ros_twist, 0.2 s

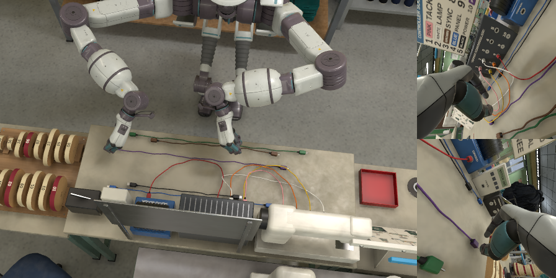R 764 -430 55, 6 -58 -81, 99 -4 11, 9, tips 22 37 153, 23 79 155, 9 55 93. L 732 124 135, 5 58 -81, -99 -5 -10, 8, tips 22 -38 153, 23 -79 155, 8 -55 93. Base. Camera 1466 73 1757, -42 -4 -91, -13 99 1

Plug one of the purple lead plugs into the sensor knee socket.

right_twist: {linear: {x: -0.004, y: 0.001, z: -0.079}, angular: {x: 0.00, y: 0.00, z: 0.00}}
right_gripper: {position: 0.009}
right_thumb: {thumb_x: 0.000, thumb_y: 0.000, thumb_z: 0.000}
right_index: {index_x: 0.000, index_y: 0.000, index_z: 0.000}
right_middle: {middle_x: 0.000, middle_y: 0.000, middle_z: 0.000}
left_twist: {linear: {x: 0.000, y: 0.000, z: 0.000}, angular: {x: 0.00, y: 0.00, z: 0.00}}
left_gripper: {position: 0.009}
left_thumb: {thumb_x: 0.000, thumb_y: 0.000, thumb_z: 0.000}
left_index: {index_x: 0.000, index_y: 0.000, index_z: 0.000}
left_middle: {middle_x: 0.000, middle_y: 0.000, middle_z: 0.000}
cmd_vel: {linear: {x: 0.000, y: 0.000}, angular: {z: 0.00}}
